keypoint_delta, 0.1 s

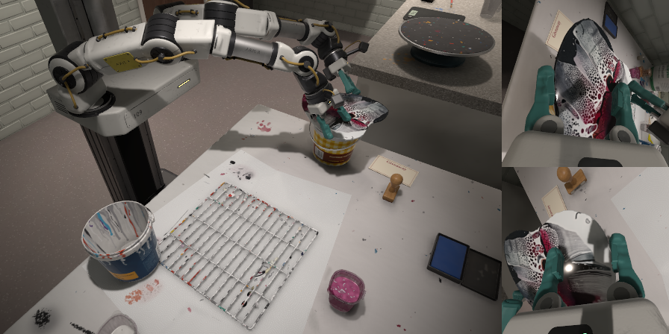R 222 542 712, 53 83 -19, -70 30 -65, 58. L 294 533 866, 44 54 -72, -47 -55 -70, 72. Camera 724, 0 70 72, 100 0 0

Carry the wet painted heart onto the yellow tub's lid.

R505500509498499499505498505 L505501502497498498497500496
